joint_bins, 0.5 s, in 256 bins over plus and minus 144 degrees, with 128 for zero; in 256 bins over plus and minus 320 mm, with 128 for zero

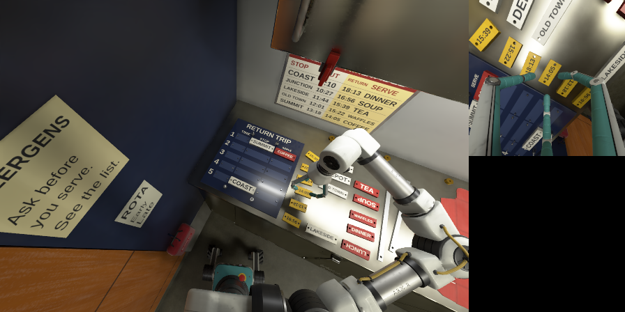R joints 119 64 -89 109 -77 103 65, 483 -260 61, 1 0 -100, -95 30 -1, 56, tips 0 -35 200, 30 17 200, -30 17 199. Torso joints 201. Base. Camera 213 -2 820, 45 5 -89, 10 -99 -1

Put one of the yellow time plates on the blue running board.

127 129 128 129 127 127 128 83 128 128 128 128 128 128 128 128 128 128 128 128 128
